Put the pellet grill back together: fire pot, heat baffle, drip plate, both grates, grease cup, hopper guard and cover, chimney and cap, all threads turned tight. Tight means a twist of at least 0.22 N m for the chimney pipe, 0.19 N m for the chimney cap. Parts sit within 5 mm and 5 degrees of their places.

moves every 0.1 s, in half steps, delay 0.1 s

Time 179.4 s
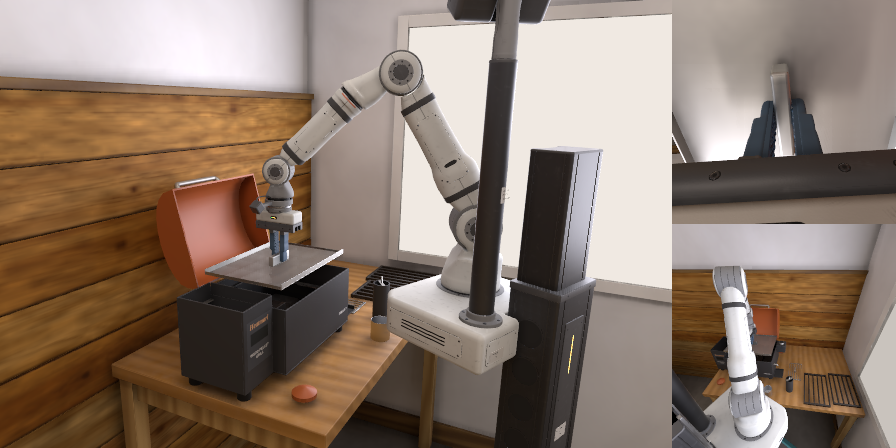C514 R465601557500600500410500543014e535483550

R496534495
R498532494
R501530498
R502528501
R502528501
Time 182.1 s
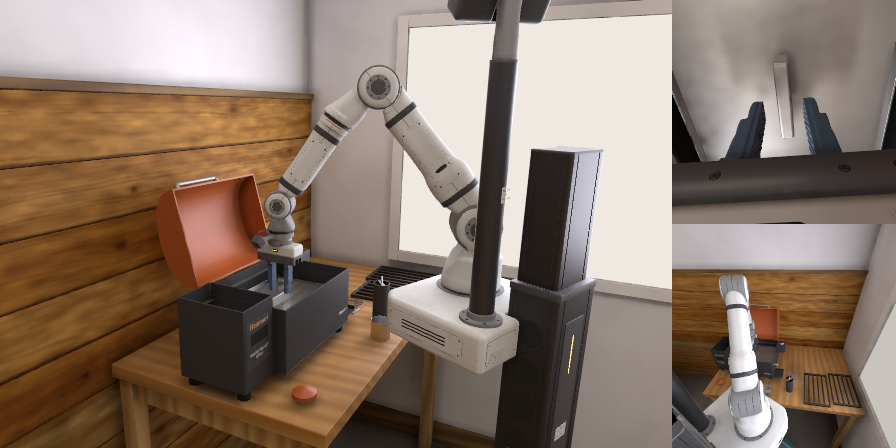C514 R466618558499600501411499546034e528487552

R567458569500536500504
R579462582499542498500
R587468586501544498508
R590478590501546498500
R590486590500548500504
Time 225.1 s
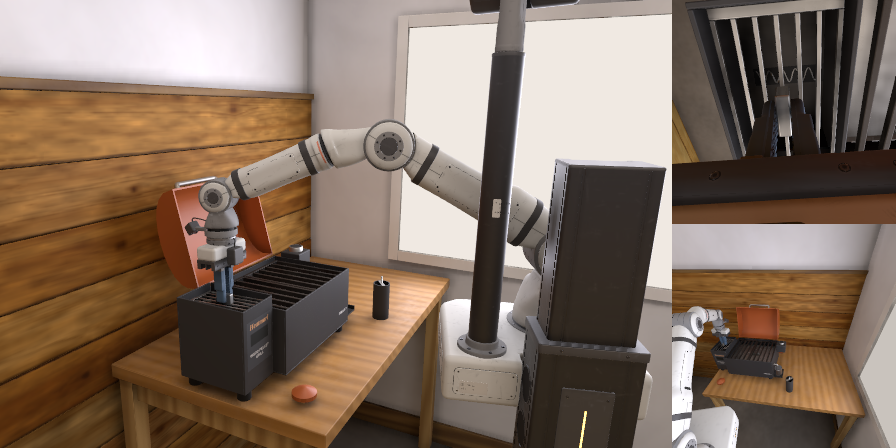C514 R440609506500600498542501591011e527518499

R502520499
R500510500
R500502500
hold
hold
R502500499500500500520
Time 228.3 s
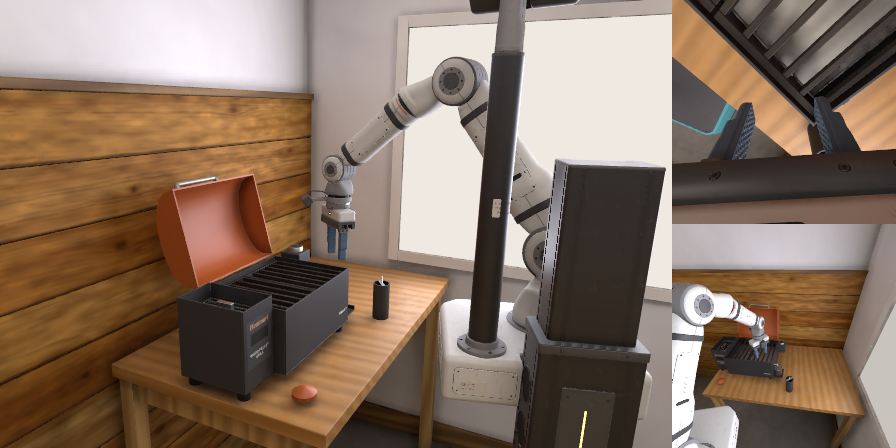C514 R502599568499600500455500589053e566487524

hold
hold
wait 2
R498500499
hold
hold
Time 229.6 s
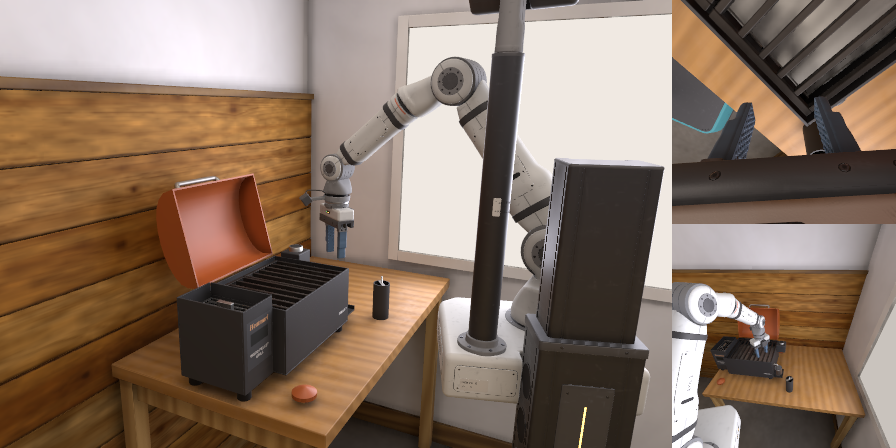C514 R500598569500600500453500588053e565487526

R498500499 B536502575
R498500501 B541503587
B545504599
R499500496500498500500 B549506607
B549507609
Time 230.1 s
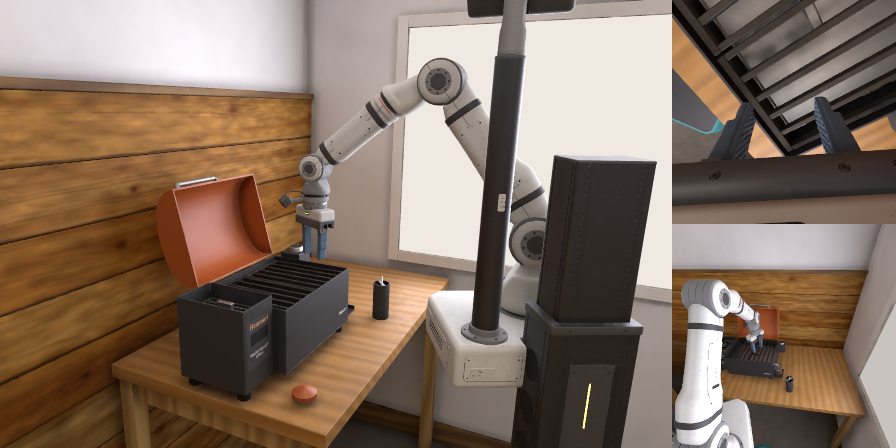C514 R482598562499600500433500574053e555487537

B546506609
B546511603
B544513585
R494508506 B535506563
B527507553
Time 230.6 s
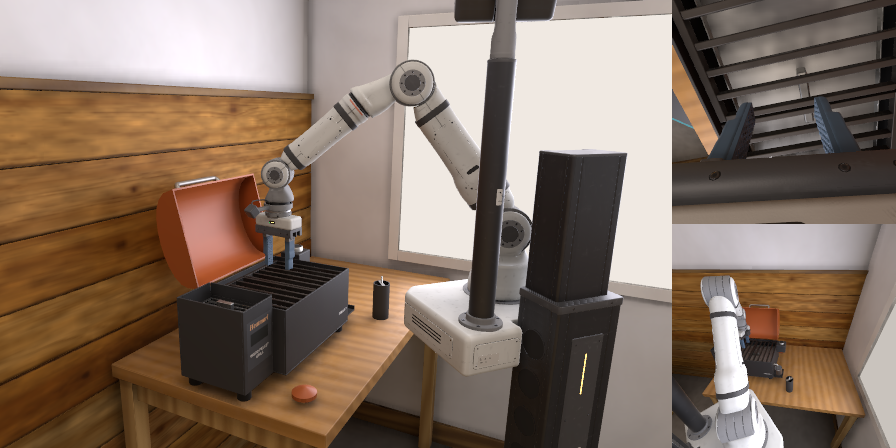C514 R465599542500600500413500549053e542487540

R502496499 B521510535
B512510519
R504496501500502500500 B505510507
R504496501
hold
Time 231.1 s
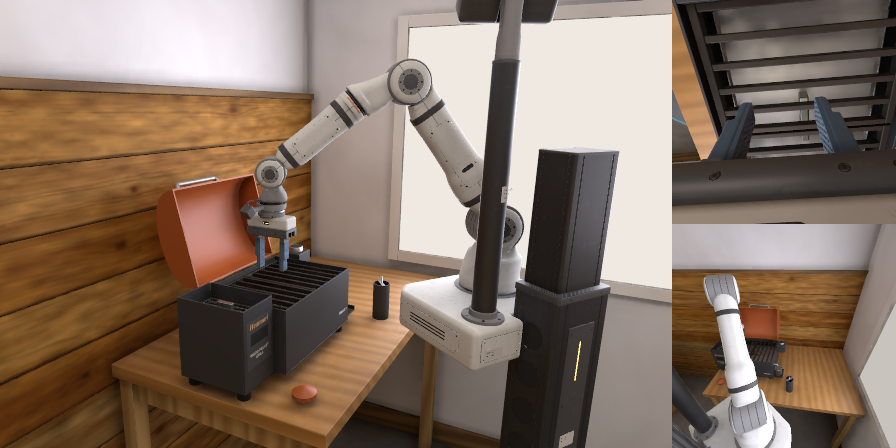C514 R462598537500600500410500543053e539487542

hold
hold
hold
hold
hold
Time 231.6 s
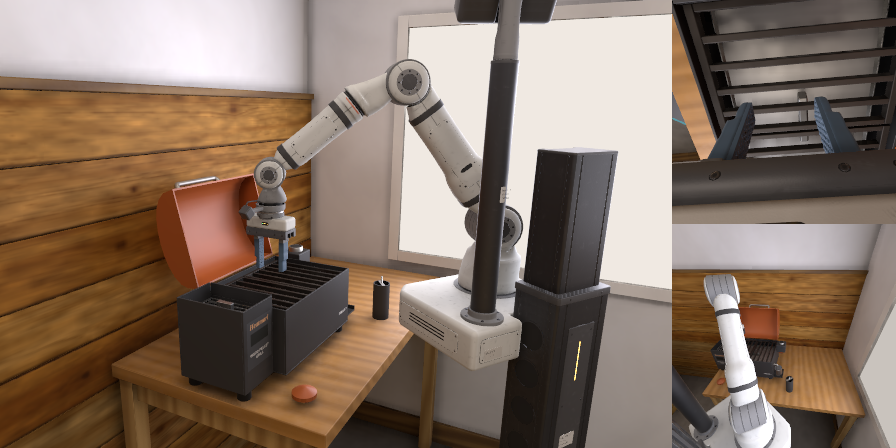C514 R462599537500600500410500543053e539487542

R504488520498500501500 B500500500
R506476542494502502500
R511476576491504505500
R513482598490504507500
R515488612489504505500
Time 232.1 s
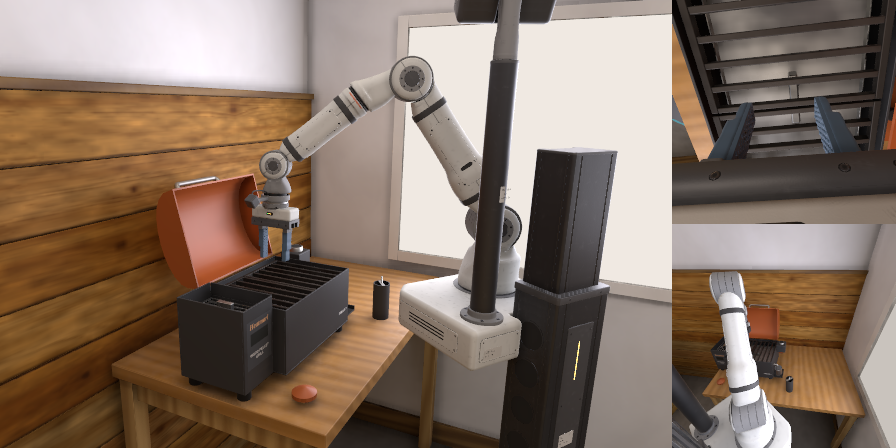C514 R463594552497600494411500545053e543484550

R513490619487506506500
R512492622488506508500
R509492620488506508500
R505494620488506508500
R499498621488506508500
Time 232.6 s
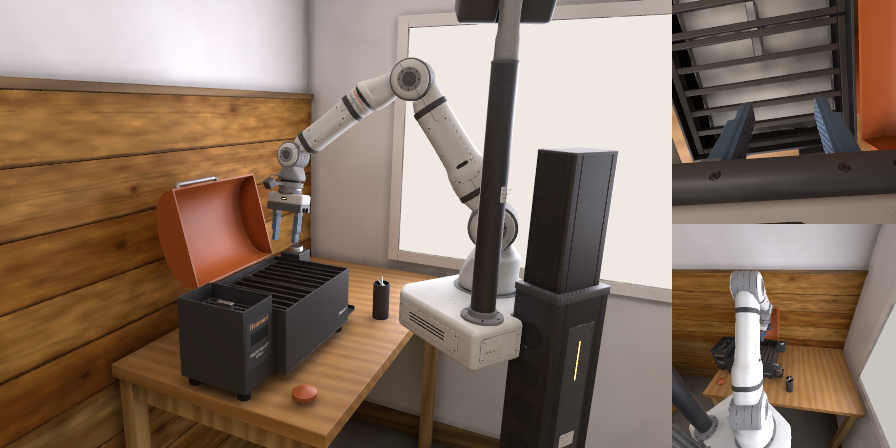C514 R466592584490598482413500550053e546485566

R489506621486506508500
R477514616486506508500
R459528606485502511500
R445542594481498514500
R433560577477496515500
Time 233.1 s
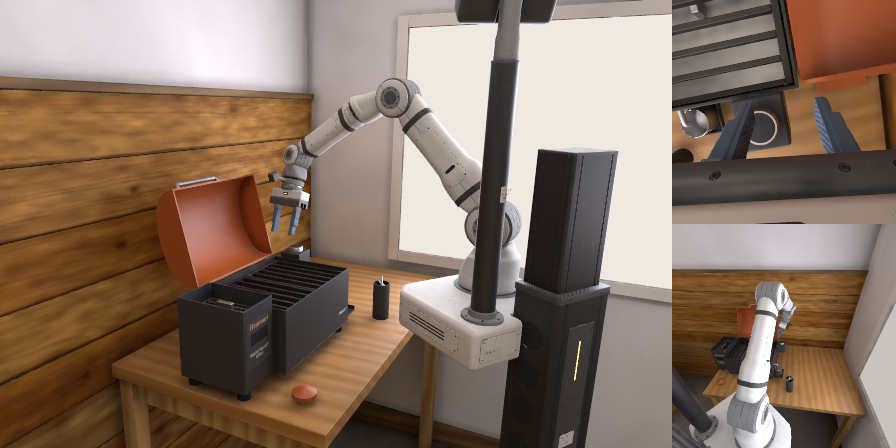C514 R457598614480592467415500552053e537500586

R426574560477494515500
R423586536477492515500
R425592514477492513500
R429598494481494512500
R434600476485494511500
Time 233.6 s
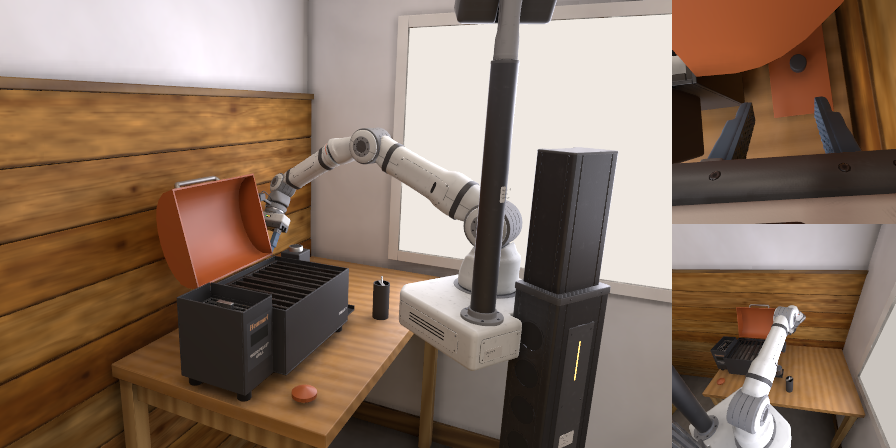C514 R438621622473581447411501546053e522534602

R444596459490496507500
R454588451495498504500
R468564457
R480542468498500501500
R491520484
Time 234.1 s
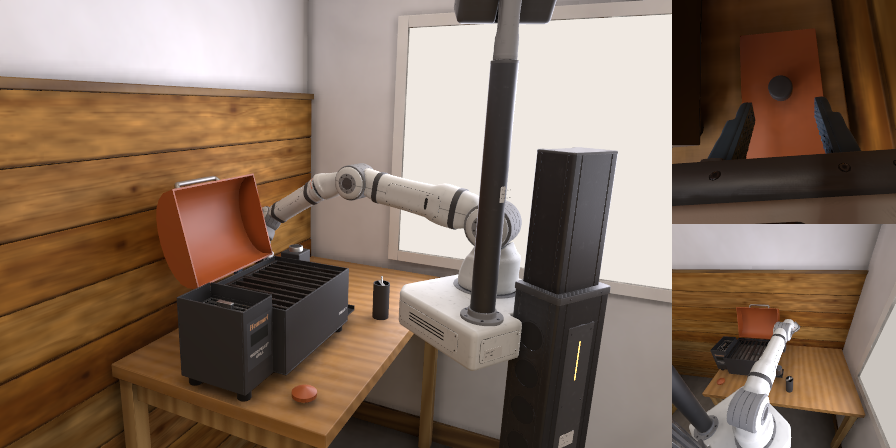C514 R428640612472577442410500544053e514554600

hold
hold
hold
hold
R499520484500498500500
R497538470
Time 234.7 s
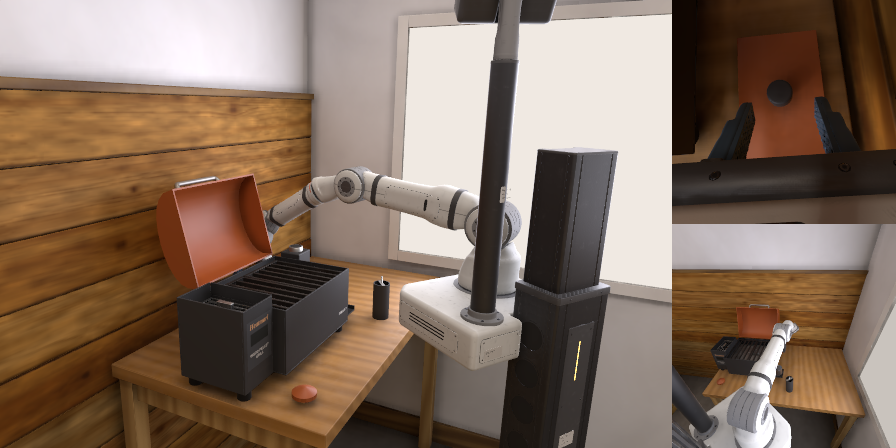C514 R427642611472577442410500544053e514555600

R491548463500498500500
R486542467
R488534474
R490524482
R495510491
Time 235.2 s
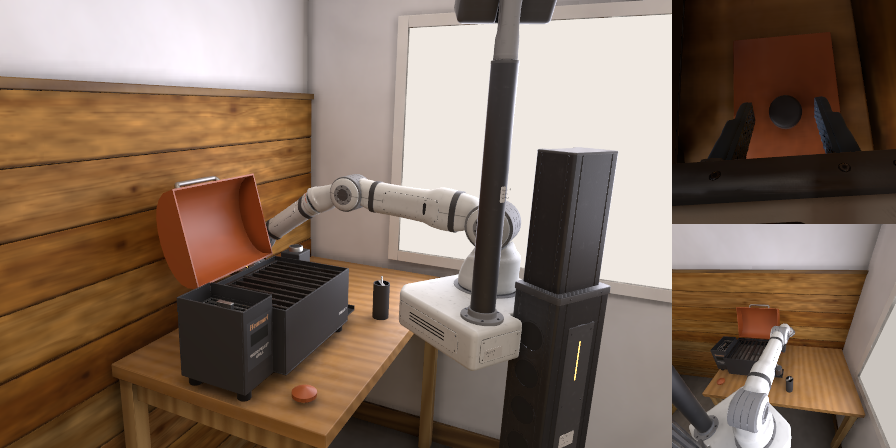C514 R425653603473577442410500543053e511561596

hold
hold
R500500500500500500460
R500500500500500500460
R502500499500500500460
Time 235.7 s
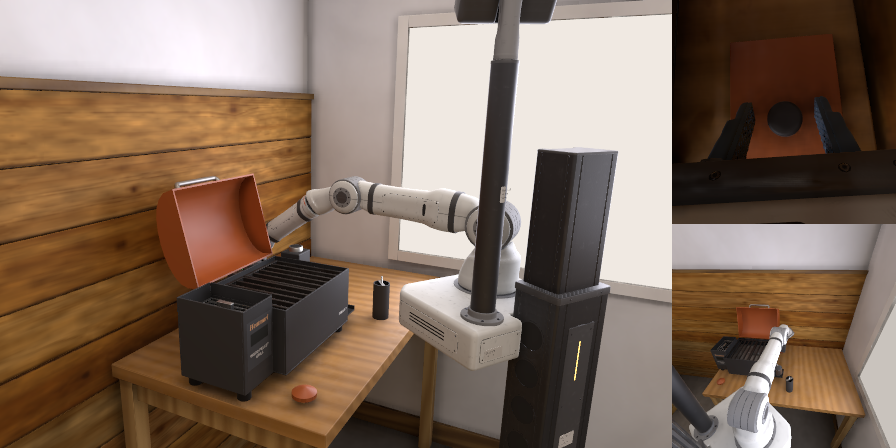C514 R424653602473577442410500543053e511562596

R500498500500500500460
R500500500500500500460
hold
hold
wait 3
R503486503
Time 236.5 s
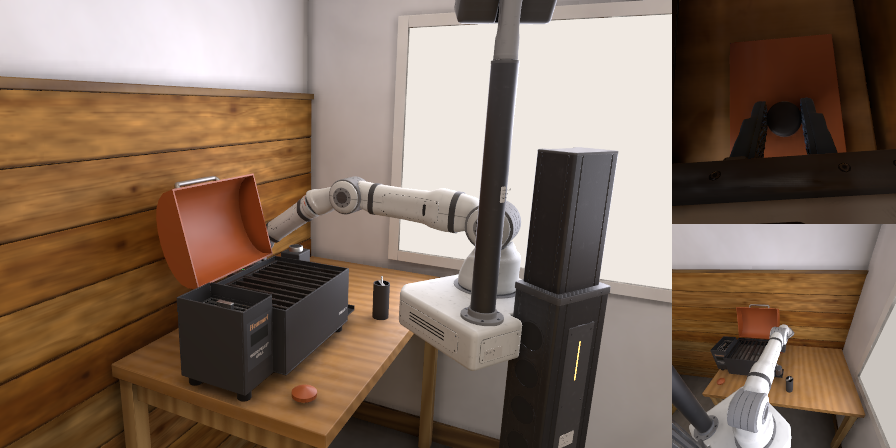C514 R424653602473577442410500543029e511562596

R504474507
R510474520
R519482536502500501500
R533484559504502499500
R549478577506504498500
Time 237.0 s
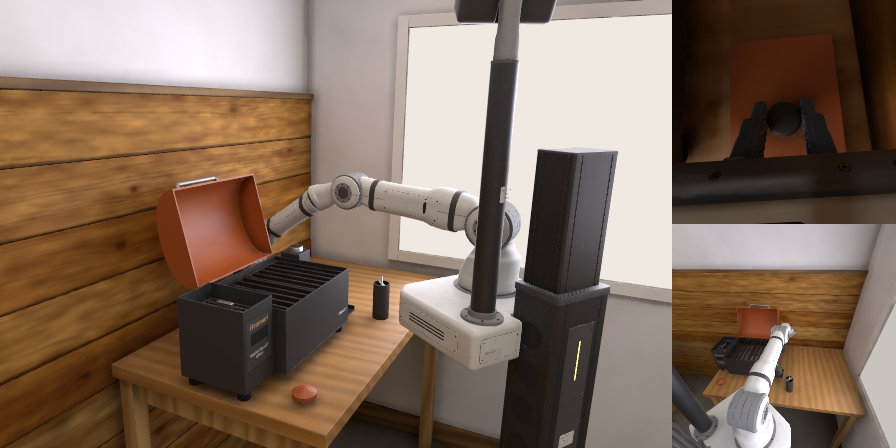C514 R427649608472577443410500543029e513557600

R567470590511506495500
R580460593516510491500
R592452583523514487500
R600444568528518481500
R605434550533522477500
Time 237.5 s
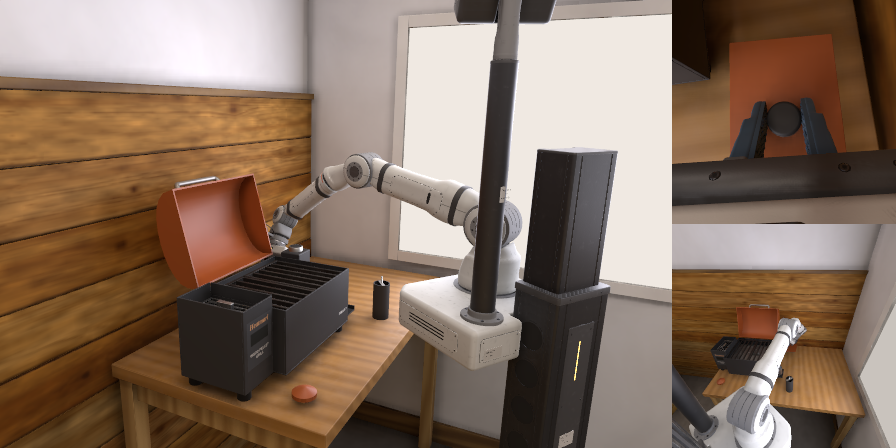C514 R445642629473585454413500550029e522542606

R608428532537526472500
R610422512538530467500
R607418495536532466500
R604416477532532467500
R597414462527532467500
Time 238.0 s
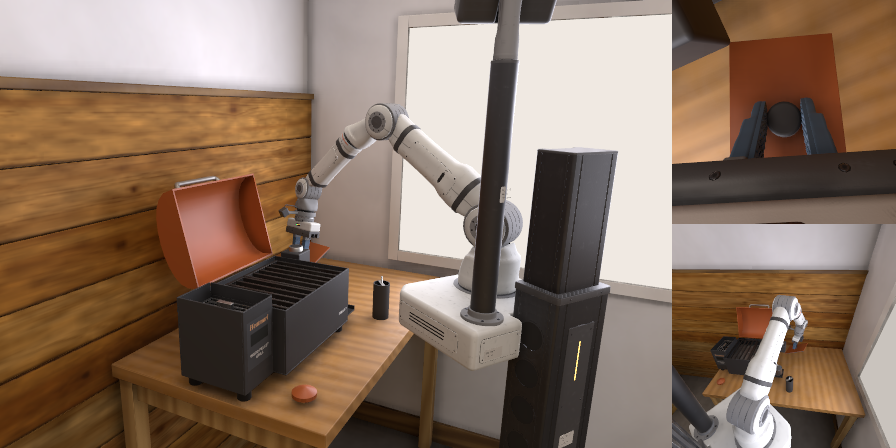C514 R476621637492599493431500572029e539502592

R591412447522534470500
R581414436517534474500
R569418418509534483500
R553422405503534491500
R531430390500534500500
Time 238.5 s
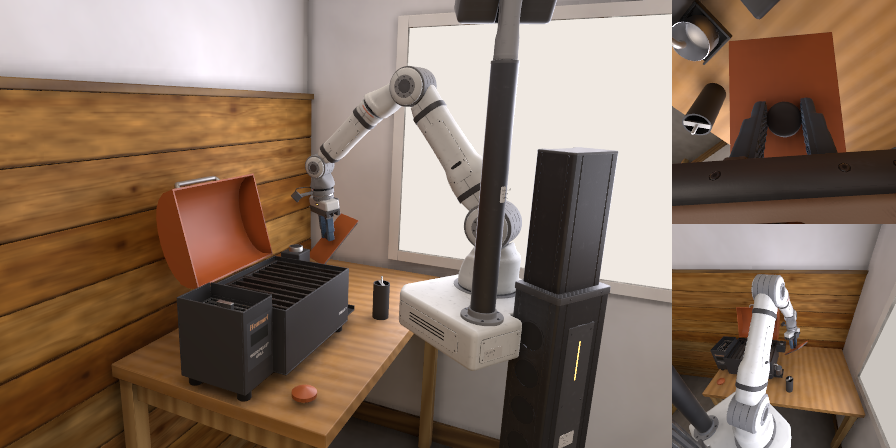C514 R496601623513599507453500588029e550486577

R512440381496532507500
R491454373494530514500
R472466373494528521500
R455476372495526525500
R443484375494524527500
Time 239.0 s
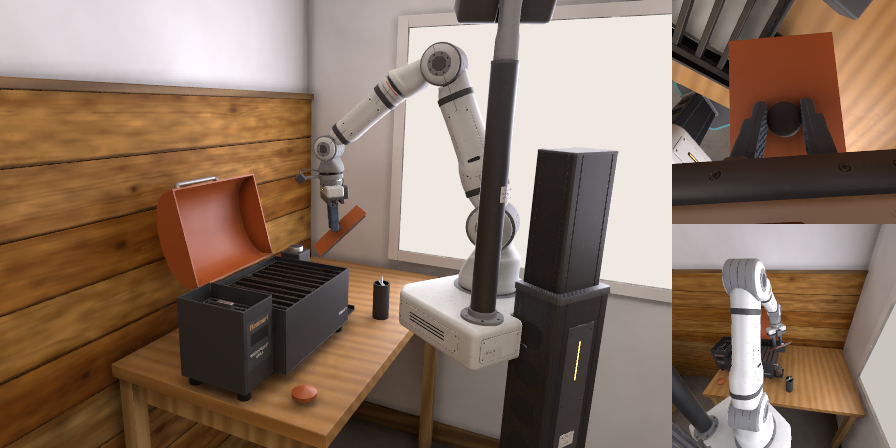C514 R498587592505600502480499598029e565475559

R436490377494524529500
R430496381497524530500
R425502383499522530500
R420504387500522529500
R418508389500522529500
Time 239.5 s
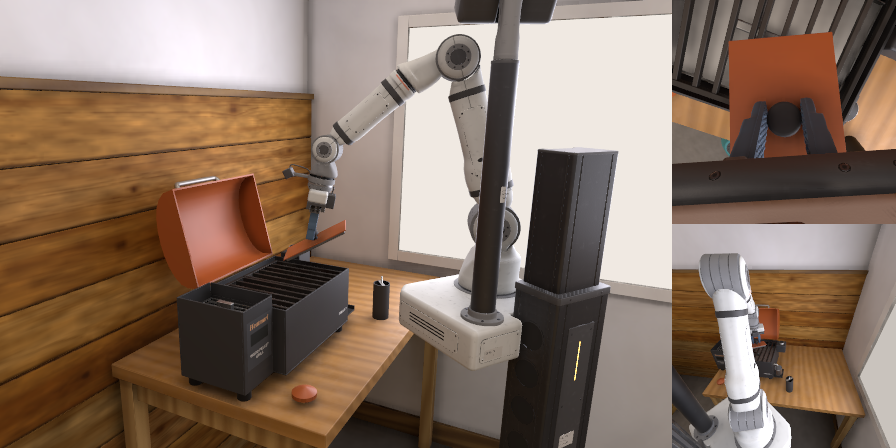C514 R480586558477597502504499600029e567473547

R419510391503522530500
R417510393502522529500
R418512395504522528500
R419516399506522527500
R420518401506522525500
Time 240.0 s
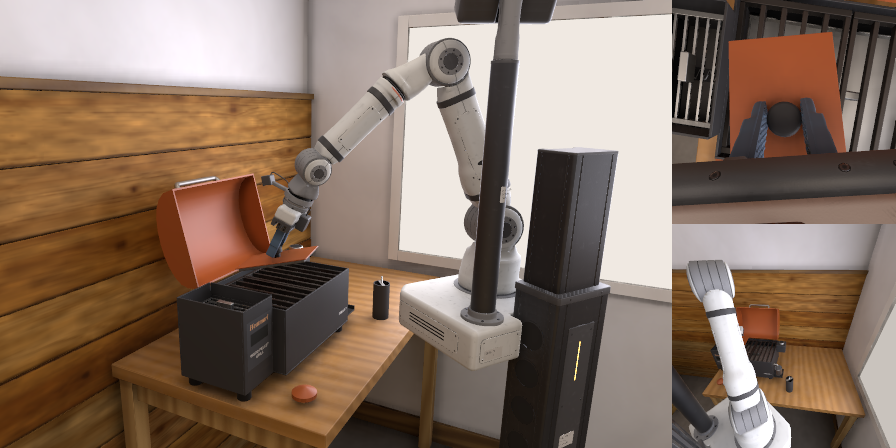C514 R461589533457589511523499597029e558477538

R421518407505520524500
R428520413507518523500
R444520431506514519500
R463518453503510511500
R482510476502506506500
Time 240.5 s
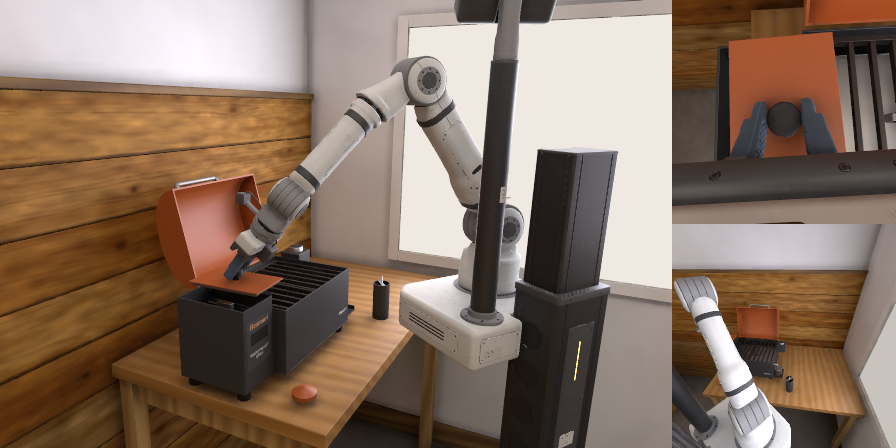C514 R442594511443578526540499592029e542488523

R495502489
hold
hold
R494504500498500499500
R487508500
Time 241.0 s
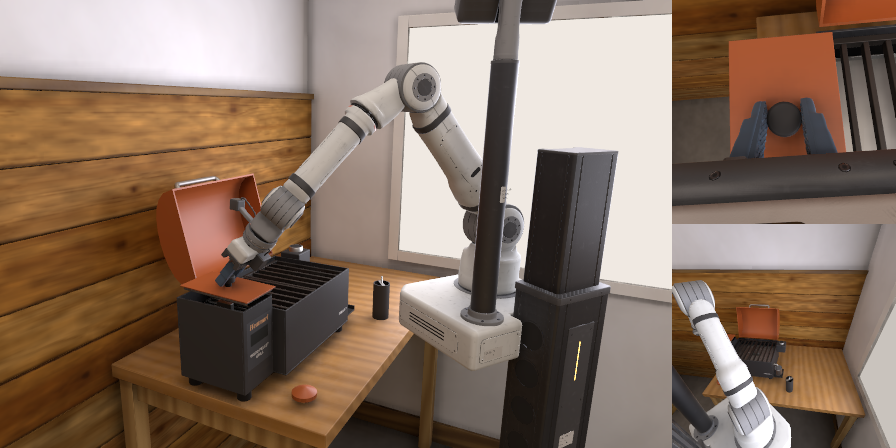C514 R440596507442577528543500590029e539491520

R490512501
R496516499
R500518500
R502518499
R502510499
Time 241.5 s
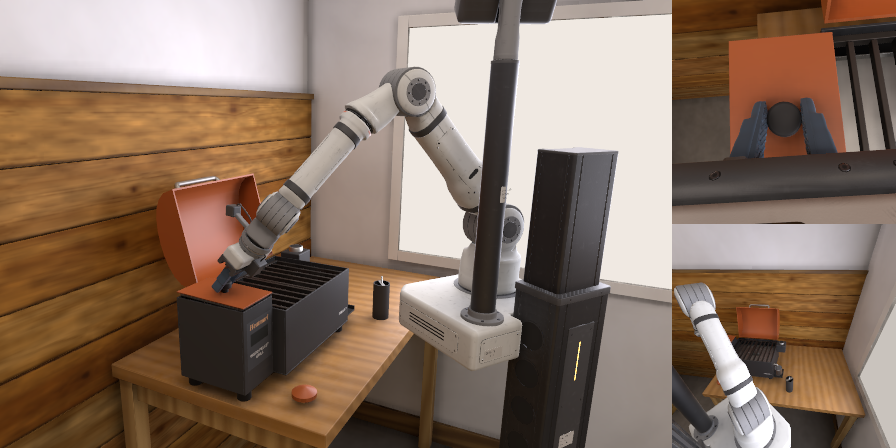C514 R438601508443577527543500590029e536493519

hold
hold
R500502500498500499520
hold
hold
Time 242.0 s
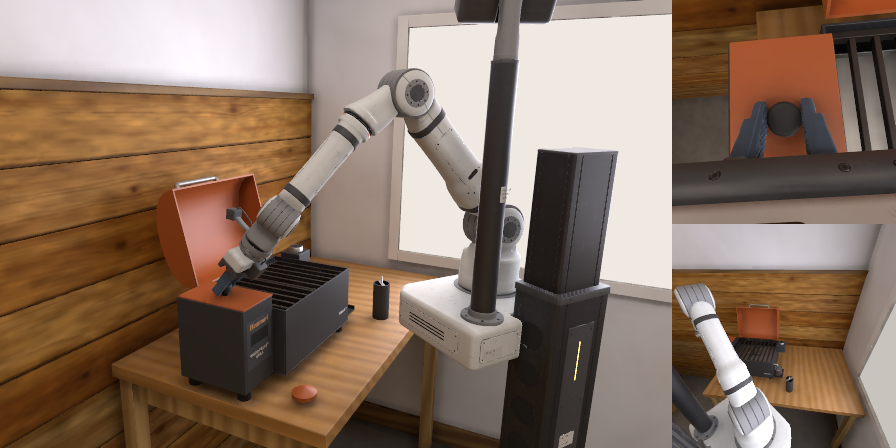C514 R438601508443578527543500590031e536493519

hold
hold
hold
R502496499
R513480494
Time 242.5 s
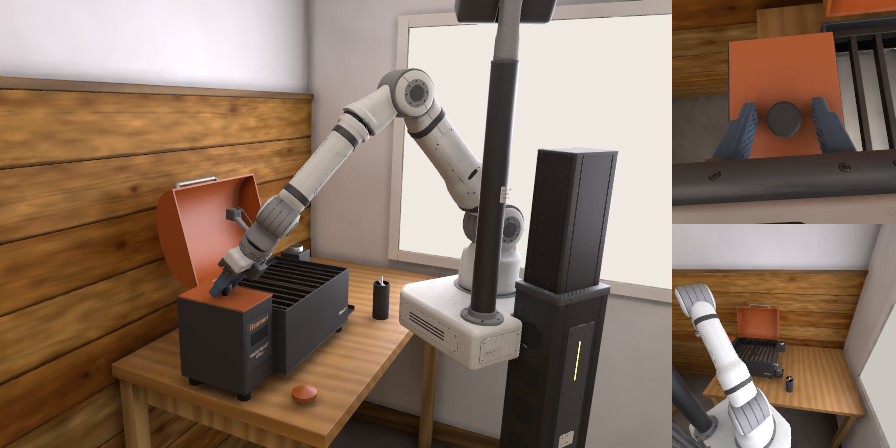C514 R438602508443578526543501590049e536493519

R528464489
R541464498499494498500
R548476515499486496500
R560490538497476490500
R572500558496466487504
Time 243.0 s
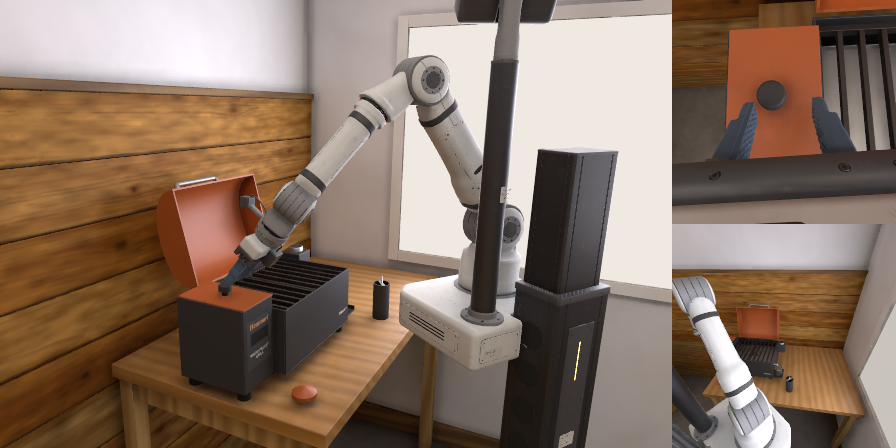C514 R449595510443580520533500594049e547484525

R574506565495464485500
R570510566498464486500
R559512557498468488504
R547510546499476490500
R536508537501480489500
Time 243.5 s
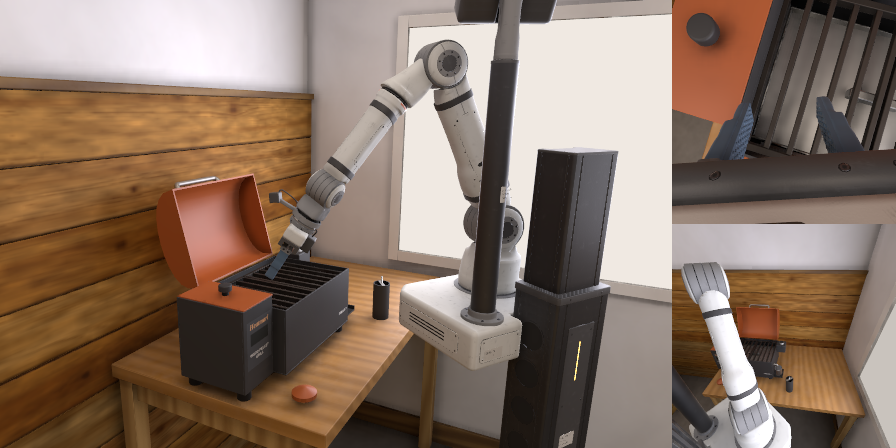C514 R465596525449586502506501600057e557478536

R533508532501482491500
R535506531501482491500
R535506533501482491505
R536508537501480491500
R539508540501478491500
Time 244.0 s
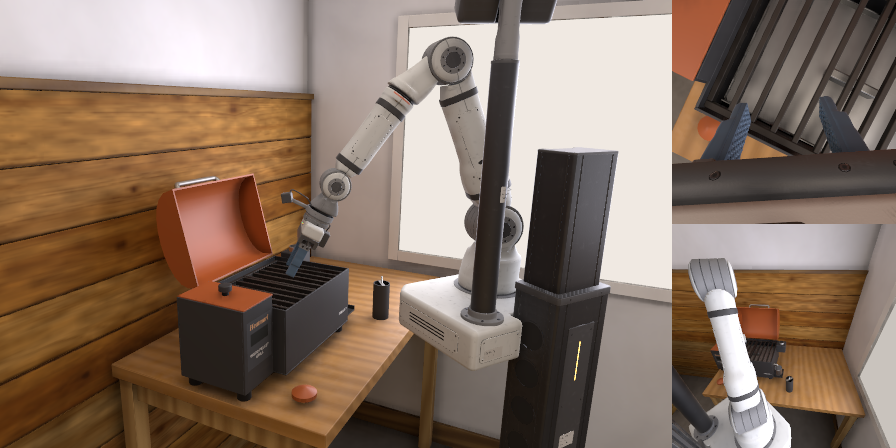C514 R475598536457590495488500599062e562475543

R542508544501476491500
R546508547501474491504
R560514565503466489500
R578518583506458486505
R584520591509454483500
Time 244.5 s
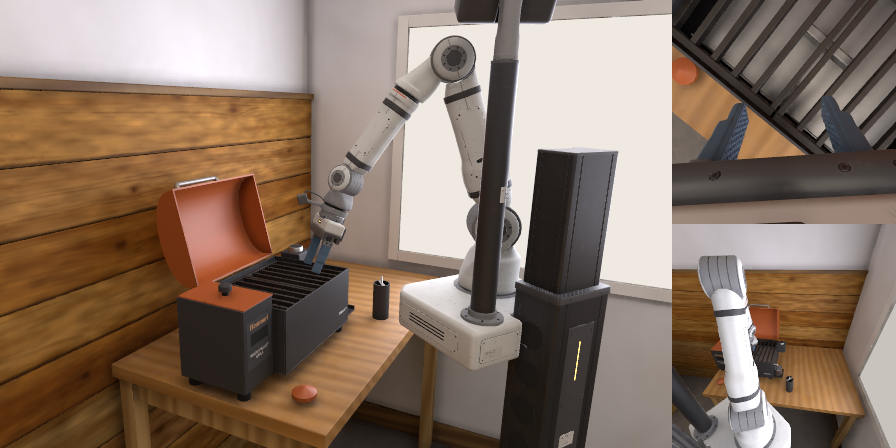C514 R488601549467593487464501593070e565474548

R587520593511454482503
R585524593512454484500
R585524595512454486500
R586526597514454485500
R586526597517454487500
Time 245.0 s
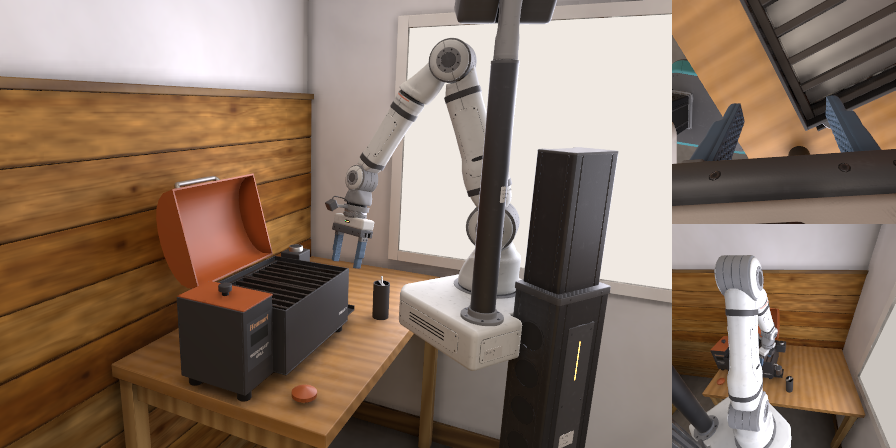C514 R512607577487598486426500568074e568474560

R585528595517454488500
R582530592517456488500
R571532583518462490500
R559530570515468493500
R542526550511476495500
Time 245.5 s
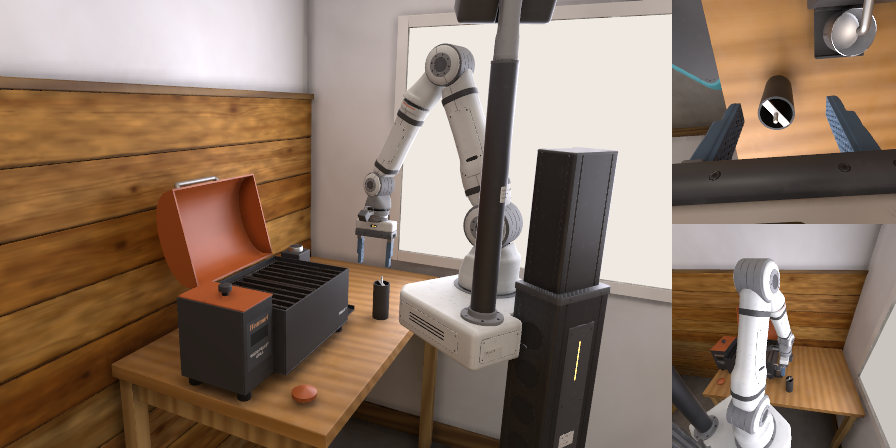C514 R532615599498600496407500537074e569476570

R524522532507484496500
R511514515
hold
hold
hold
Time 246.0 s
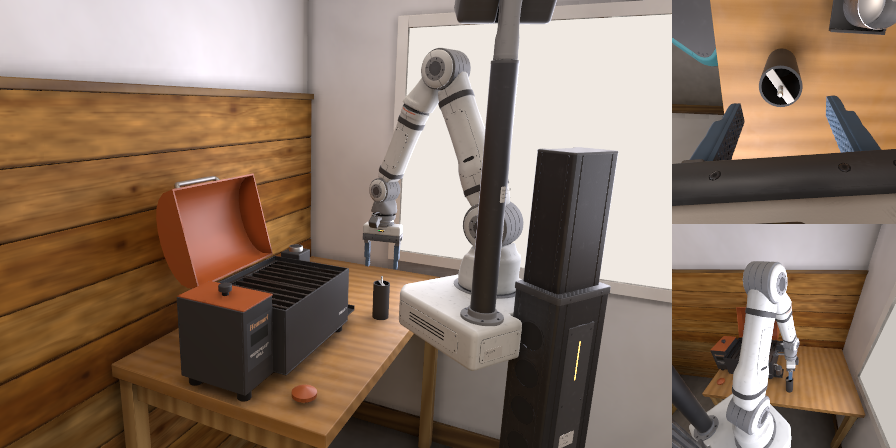C514 R535618604500600499405500530074e568477573

R503524495502500499500
R505548490
R504562493502502499500
R499566498
R500566500
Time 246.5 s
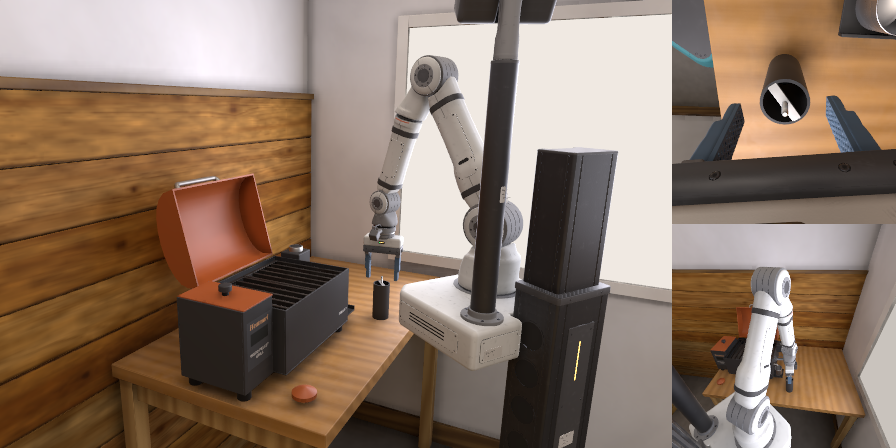C514 R536628602500600500405500531074e562481578

R501560502
R501544502
R500528500
R499514498
hold
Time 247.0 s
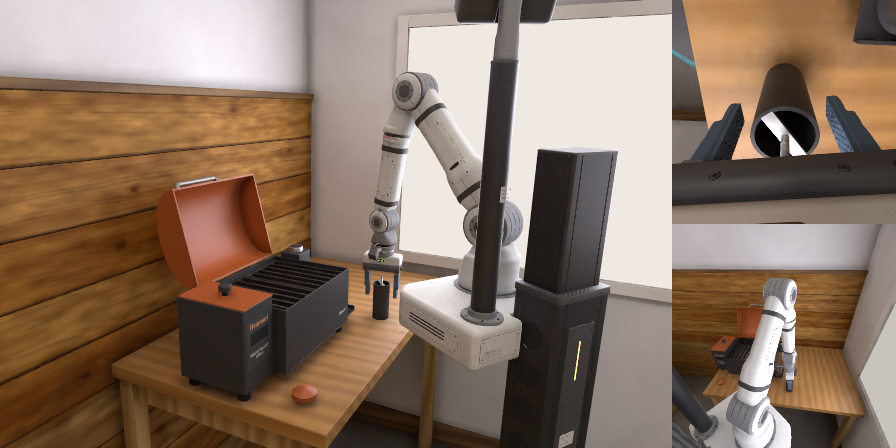C514 R536641602500600501405500531074e551491588

hold
R500500500500500500460
R500500500500500500460
R500500500500500500460
R500498500500500500460
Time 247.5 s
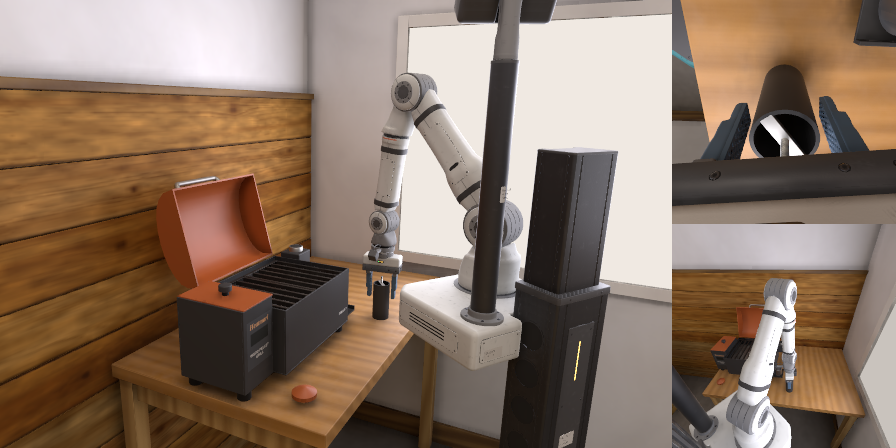C514 R536641602500600501405500531053e551491588

R500498500500500500460
R500498500500500500490
R502498499500500500490
R502498499500500500490
hold
hold
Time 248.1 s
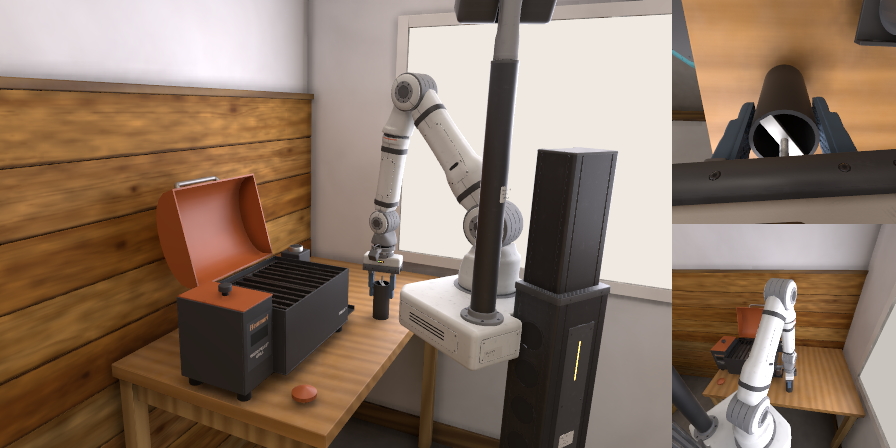C514 R536641602500600501405500531050e551491588

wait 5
R501498502
hold
hold
hold
R499476498500498500500
R496452499500496500500
R480430502501486502500
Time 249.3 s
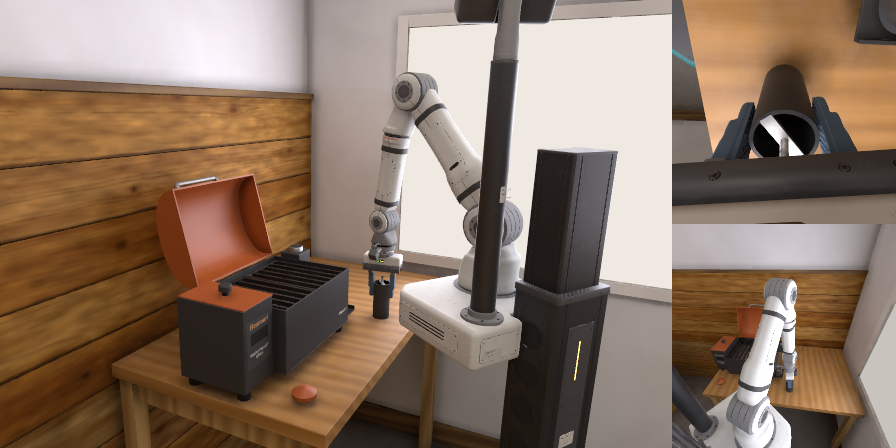C514 R536638603500600500405500530050e554487585

R458418506500474500500
R436410509500462500500
R422408511502454499500
R416410513502450499500
R414412512500452500500
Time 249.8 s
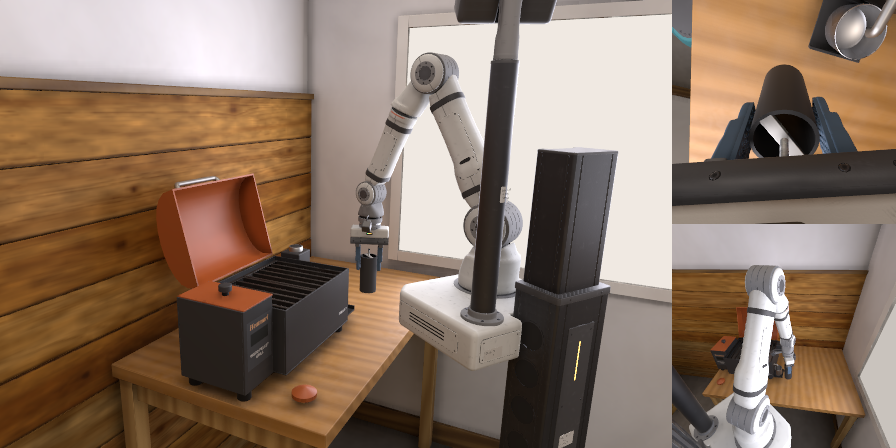C514 R521615605500600502400500500050e562479571

R412414512500456500500
R412414512500458500500
R412414512501458502500
R410418513501458502500
R403428513500454500500
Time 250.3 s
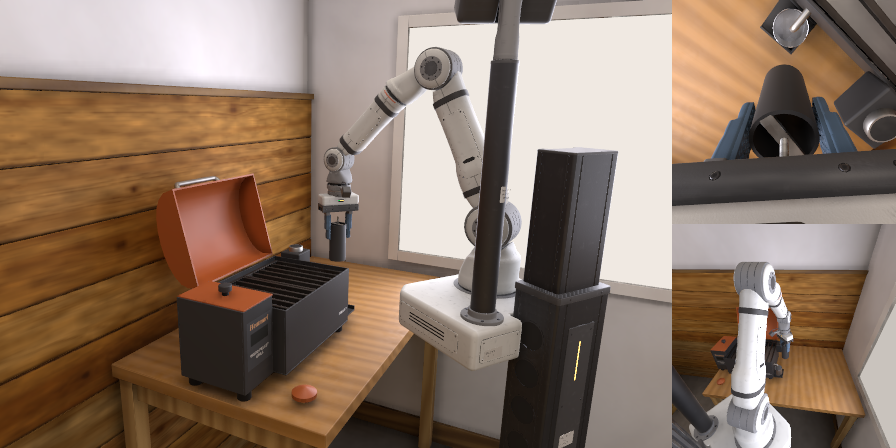C514 R500595607500600502407501463050e562478567

R399440512500452500500
R405464510500456500500
R419486508500462500500
R444506507498472501500
R464514505498482501500
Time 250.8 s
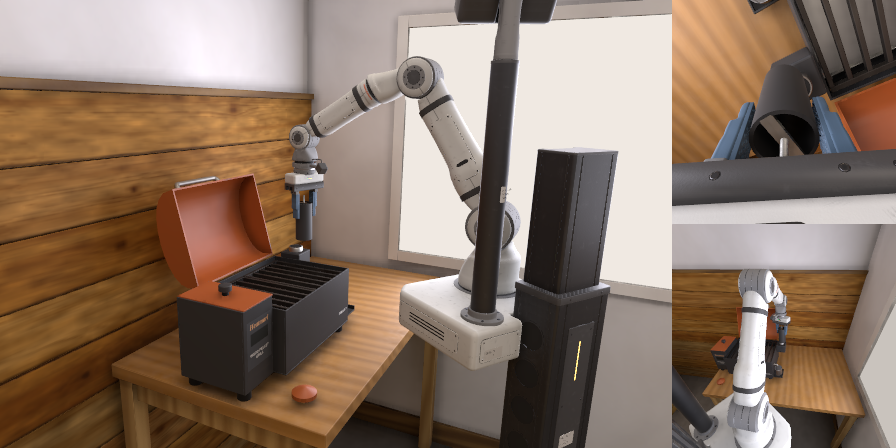C514 R473582610500600501431501427050e548485570

R484510503
R496502499
hold
hold
R504502499
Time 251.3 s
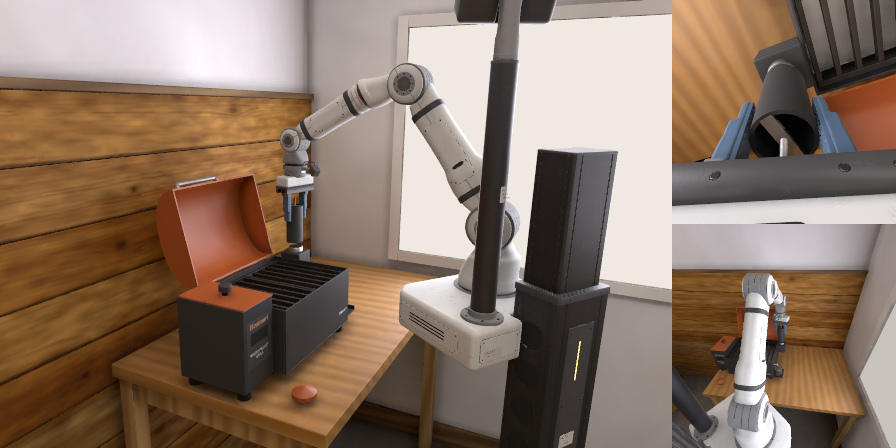C514 R470584610500600500435500424050e546487571

R508506498
R508512498
R502516499
R500520500
R500520500
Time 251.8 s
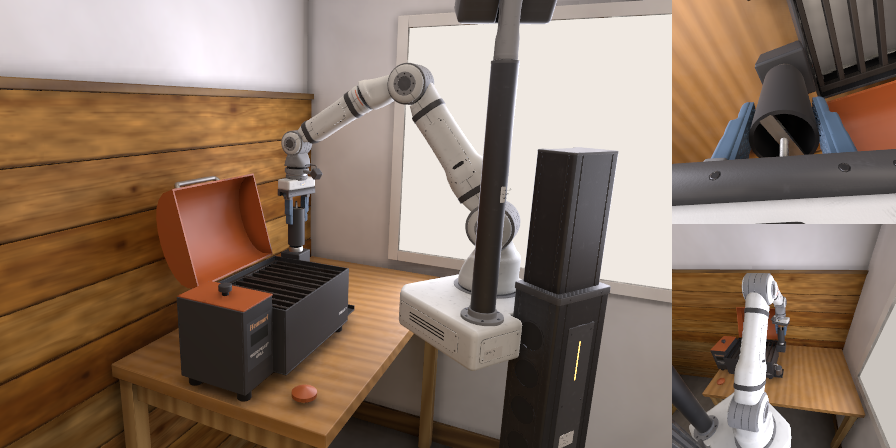C514 R471587610500600500435500424050e545487572

hold
R502502501
R502502501
hold
R502502501500508500500
R502502501500548500500
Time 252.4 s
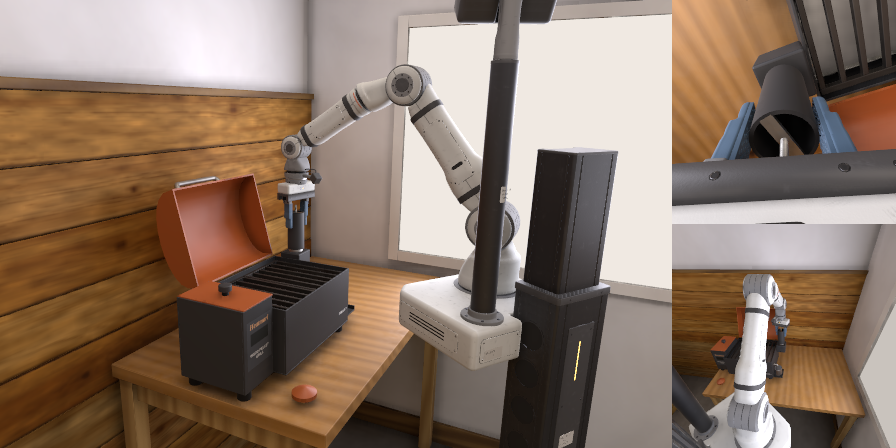C514 R471589610500600500434500425050e545487572

R502502501500594500500
R502502501500616500500
R502502501500622500500
R503502503501622502500
R505502503501622502500
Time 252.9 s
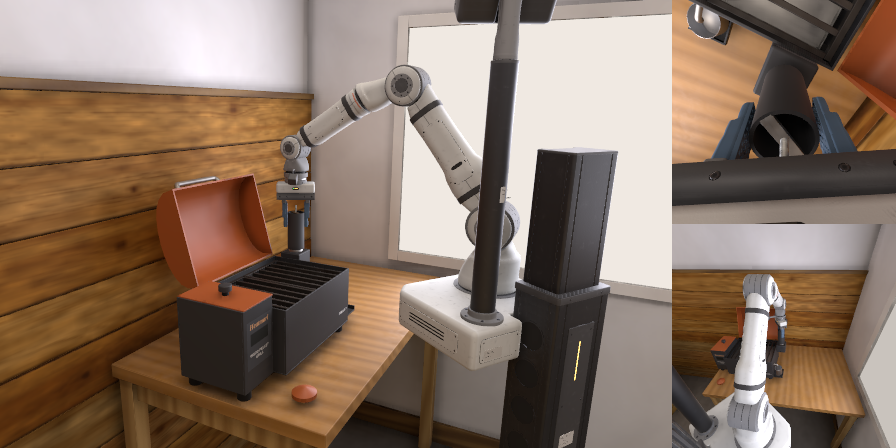C514 R470589610500600501401500514050e545488572

R505502503501622502500
R507502502501622502500
R507502502501622502500
R507502502502624501500
R509502501502624501500
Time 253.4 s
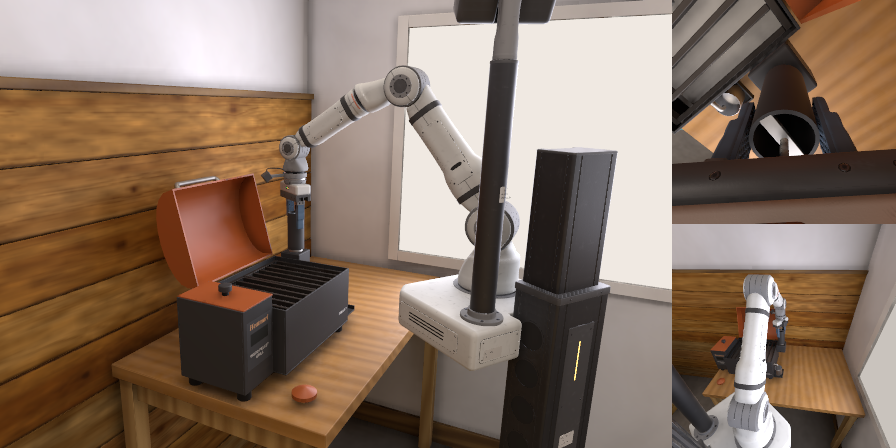C514 R470590610501600500469500595050e544488572

R508502500502622501500
R508502500502622499500
R508502498502622499500
R510502497502622499500
R507502496502622499500
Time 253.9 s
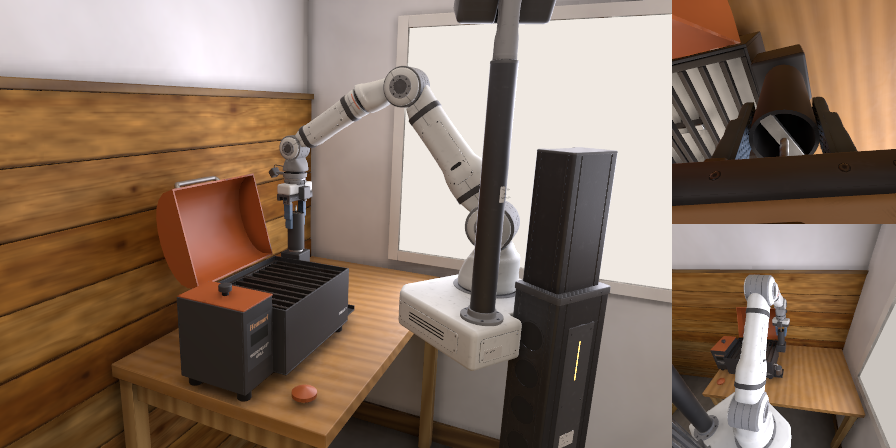C514 R470590610501600500572500570050e544488572

R507502496502622499500
R507502496500622500500
R506502494500622500500
R505502494500622500500
R505502494500622500500
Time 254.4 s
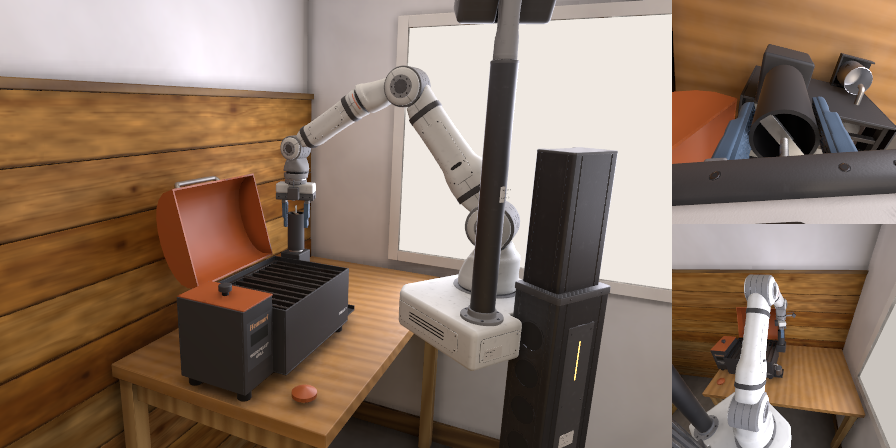C514 R471590610500600499594500466050e544488572

R503502495500622500500
R503502495500622500500
R501502496500622500500
R501502498500622500500
R501504498500614500510
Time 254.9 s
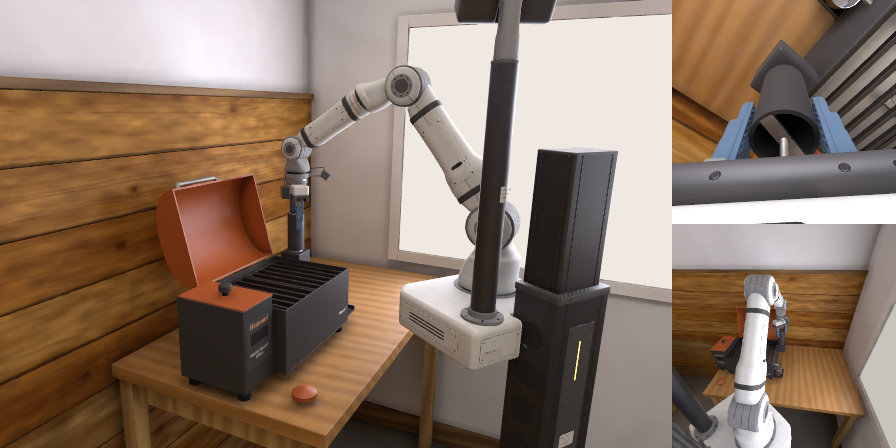C514 R471590610500600500511500401050e545488572

R501504498500572500508
R502504499500528500500
hold
R500498500500492500500
R499498498500450500500
